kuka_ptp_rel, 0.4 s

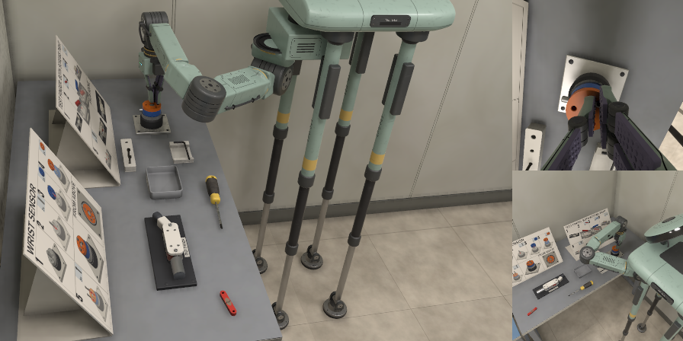R joints -48 98 74 128 73 98 -6, 566 -108 99, 0 0 -100, -98 -22 0, 4. Torso joints 588. Base. Camera 815 1570 1075, -28 -76 -59, -96 27 11

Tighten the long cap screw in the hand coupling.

PTP_REL {A1 -0.04, A2 0.41, A3 0.11, A4 0.05, A5 -0.24, A6 -0.64, A7 50.44}
GRIP(0.0)
